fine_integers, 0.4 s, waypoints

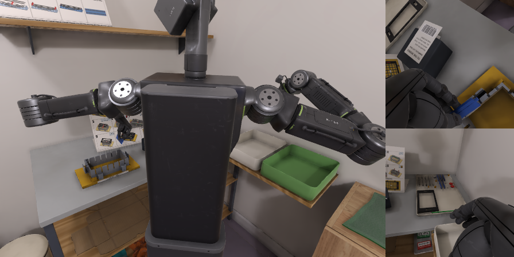R 320 -264 327, -11 51 -85, 98 18 -2, 81, tips 13 -10 103, 18 89 104, 3 90 105, -11 90 102, -24 88 86. L 319 379 135, -28 31 -91, -64 65 42, 1, tips 12 -32 105, 21 -45 106, 6 -47 105, -8 -34 53, -17 -34 48. Base. Camera -517 -36 578, 92 7 -40, 9 -100 4
32042,-26444,32715,-17158,-20498,-4638,8060,1262,-1031,10331,1770,8902,10426,334,8952,10525,-1052,8994,10216,-2364,8788,8573,31905,37853,13540,11038,-27128,-6014,111,1226,-3198,10473,2054,-4471,10558,551,-4666,10542,-807,-3424,5274,-1749,-3358,4767,0,0,0

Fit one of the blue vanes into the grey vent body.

32188,-26631,32625,-17147,-20467,-4643,8060,1253,-1026,10332,1776,8898,10428,330,8947,10526,-1056,8989,10218,-2368,8783,8577,32041,37693,13532,11034,-27113,-6068,0,1330,-3687,10337,1994,-4254,10481,533,-4482,10467,-813,-3421,5236,-1765,-3363,4732,-5644,3081,1486
